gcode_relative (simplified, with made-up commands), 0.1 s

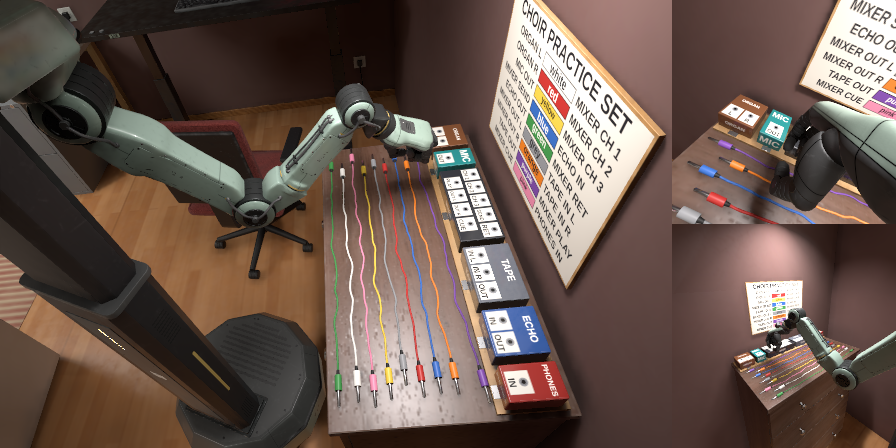R 461 -521 110, 25 8 -96, 38 -93 2, 9, tips 22 36 129, 24 77 131, 8 52 89, -13 48 80. Base. Camera -319 -712 797, 57 32 -76, 36 -92 -12

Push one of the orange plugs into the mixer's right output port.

G91 G1 X9.6 Y2.9 Z-18.0
